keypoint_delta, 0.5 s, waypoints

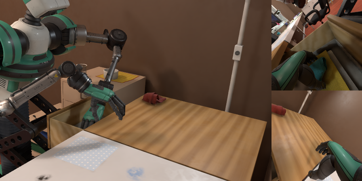R -70 423 922, 21 98 1, 98 -21 4, 70, tips 15 4 124, 21 89 125, 4 90 125, -12 90 121, -28 92 108. L -169 610 1131, -1 100 -4, 39 4 92, 81, tips 14 2 124, 21 -95 126, 4 -94 126, -13 -95 122, -27 -93 108. Base. Camera 670, 2 33 94, 100 -7 0

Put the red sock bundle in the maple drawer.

R500500500t500500500i500500500m500500500r500500500l500499500 L501497502503499510496499492t500505500i500493500m500494500r500493500l499492497 B500500500
